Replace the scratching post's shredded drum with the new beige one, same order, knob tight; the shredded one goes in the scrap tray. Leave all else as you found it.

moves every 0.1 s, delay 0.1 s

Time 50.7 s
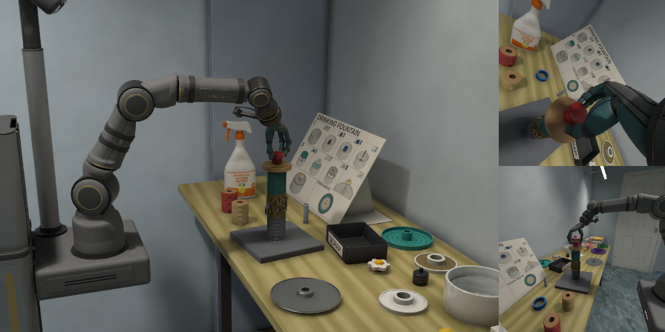C517 R519611657499600499567502574045t513511604i518568606m503568606e430566617

R500498500501571498500
R501498500500571499500
R502498501500571499500
R502498500499571499500
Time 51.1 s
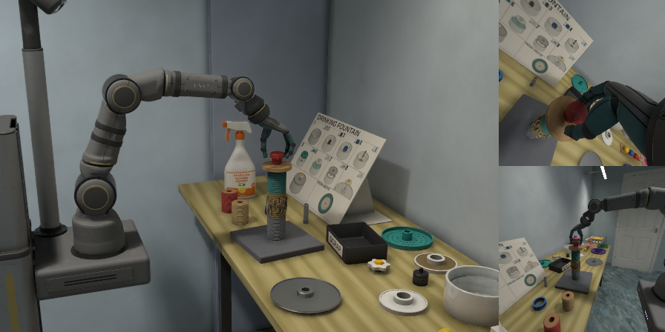C517 R518611657498600500600502508047t513510604i518568605m503569606e420562622

R502498500499572498500
R502499500498572498500
R501499500498571499500
R500500500498555499500
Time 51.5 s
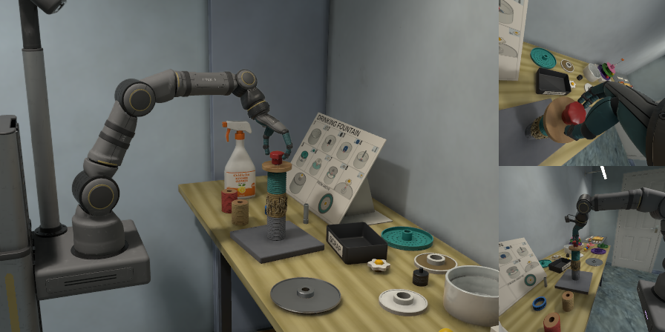C517 R519610657499600501578501438047t513510604i518568605m503569606e427566631

R499501501499534500500
hold
R499500499
hold
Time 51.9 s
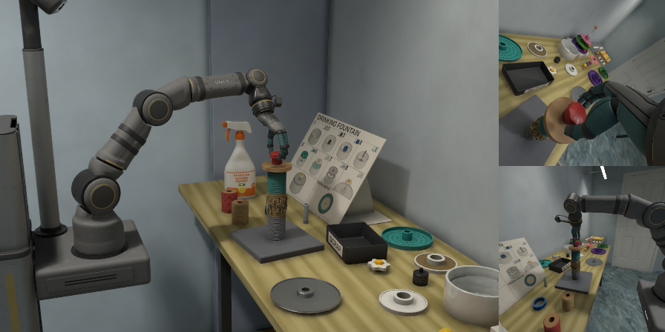C517 R519611657500600500549500413047t513510604i518568605m503569606e436574639

hold
R501500500500500500500t500503500i500498500m500498500
R502501500500499500500t500508500i500493500m500492500
R502500500500492500500t500513500i500488500m500488500
R501499500500482500500t500503500i500496500m500497500
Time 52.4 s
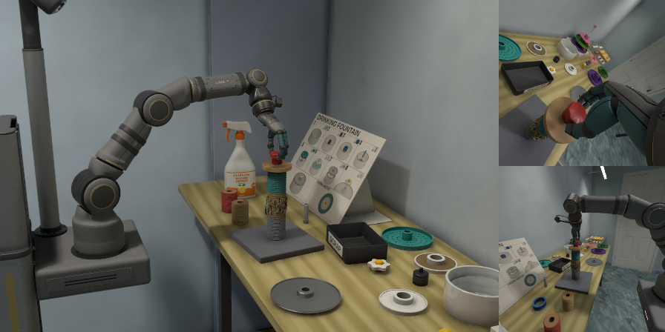C517 R519611657500600500549500413038t513514604i518564606m503564606e437575639

R501499499500465500500t500505499i499497499m500500499
R500499499500449500500t501511498i499494498m500499498
R500499499500437500500t501516496i499490497m500496498
R500499499500432500500i500491498
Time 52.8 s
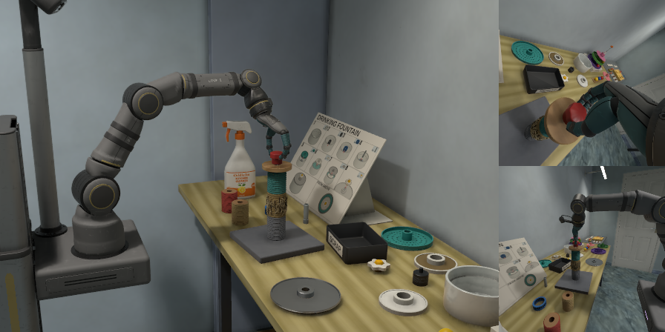C517 R519611657499600500577500436033t513516604i517562605m503562605e431569635

R500499499500430499500t501517496i500490498m500495499
R500499499500430499500t501516497i500489498
R501499499500430499500
R501499499500430499500t500515497
